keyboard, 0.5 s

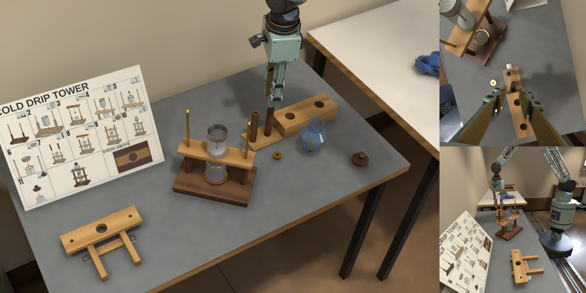R 189 1099 1216, 0 100 -1, -14 1 99, 39. Base. Camera 1275, 2 74 67, 100 -3 0

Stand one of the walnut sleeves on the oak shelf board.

> d1 f11 w1
